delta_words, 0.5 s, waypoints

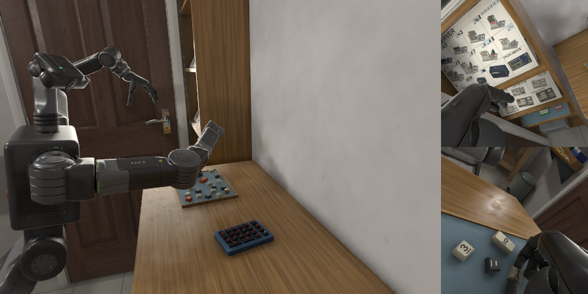R -149 447 1044, 0 100 0, -100 0 9, 8, tips 18 31 106, 18 63 107, 6 44 75, -10 41 66, -21 39 59. L -354 141 1216, 0 100 0, -87 0 -49, 96, tips 15 12 123, 21 -106 124, 4 -106 125, -13 -107 122, -28 -104 102. Base. Camera 451, -1 29 96, 100 5 0

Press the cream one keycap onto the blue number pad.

R left 1 up 5 near 2 tipaway 0 open 1t500500500i500501500m500500500r500500500l500500500 L right 0 tipaway 0 B500500500
